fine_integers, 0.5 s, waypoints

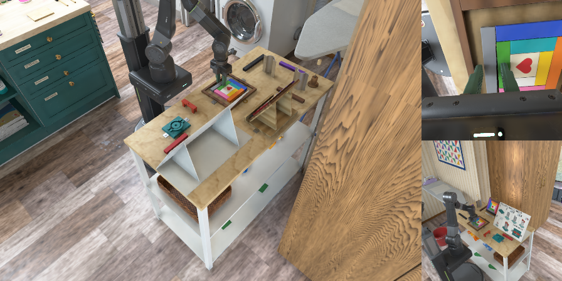R 416 107 875, 0 -1 -100, 100 -2 0, 31. Base. Camera 1271 -834 1949, -45 44 -78, 73 68 -4
41579,10724,87485,22354,21972,-53,3051,0,0,0

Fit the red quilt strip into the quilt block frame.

42152,9516,89475,22402,22026,-117,3051,2,28,-1
